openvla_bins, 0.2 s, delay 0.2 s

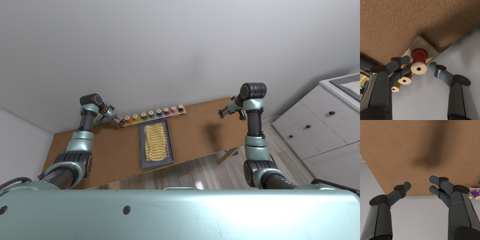R 272 -35 700, -8 34 94, -96 23 -17, 37, tips 0 -28 145, 12 27 147, -12 27 146. L -410 -1 814, 14 39 91, -80 -50 34, 38, tips 0 28 145, 12 -28 147, -12 -27 147. Base. Head 0 56. Camera 732, 0 -56 -83

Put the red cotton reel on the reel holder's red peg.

128 128 128 128 128 128 75 128 128 128 128 128 128 128 128 128 128 123 121 128 128 128 78 128 128 128 128 128 128 128 128 128 128 128 128 128 128
